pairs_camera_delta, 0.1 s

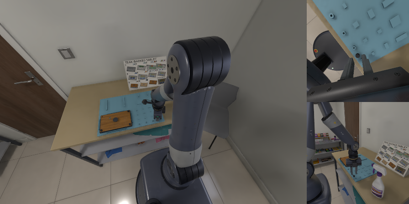R 27 106 719, 0 63 78, 3 -78 63, 23. Base. Camera 676, 0 -63 -77

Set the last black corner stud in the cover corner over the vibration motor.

position x=-1 y=+1 z=+2 rotation rx=+0.0 ry=+0.1 rz=+0.0 | base forward=+0 left=+0 turn_left=+0.0
